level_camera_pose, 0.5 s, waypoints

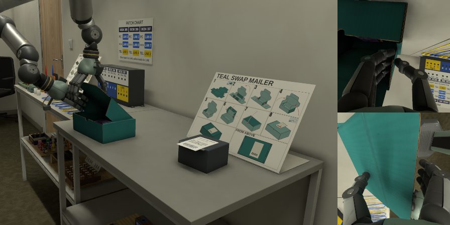R -302 205 1120, -5 100 -4, -73 -7 -68, 113, tips 0 -66 145, 23 64 147, 0 64 147, -23 64 147. L -358 255 1211, 71 55 44, -58 10 81, 1, tips 0 10 144, 23 -6 146, 0 -9 147, -23 -9 147. Base. Camera 367, 1 22 97, 100 -4 0
R425551530495600496427493432113t500500500i500500500m500500500r500500500 L410564553571555544442510581001t500500500i500500500m500500500r500500500 B500500500

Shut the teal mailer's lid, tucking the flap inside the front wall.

R425552530495600496427493432113t500501500m500499500 L402559549571555544442510581012t500508500i500491501m500492500r500493500
